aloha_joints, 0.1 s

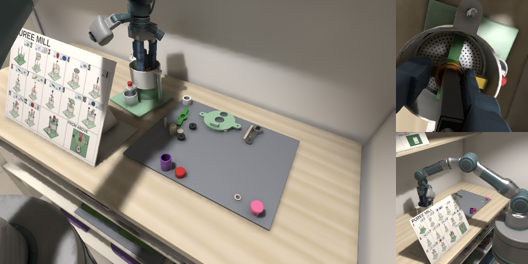R joints -21 53 63 2 68 -65, 670 251 132, -8 1 -100, -99 9 8, 36. Torso joints 234. Base. Camera 113 -322 546, 64 36 -68, 54 -84 6
[-0.361, 0.926, 1.104, 0.038, 1.186, -1.139, 0.40, 0.234, 0.000, 0.000, 0.000]

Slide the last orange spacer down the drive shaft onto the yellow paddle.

[-0.361, 0.926, 1.105, 0.038, 1.185, -1.139, 0.40, 0.234, 0.000, 0.000, 0.000]
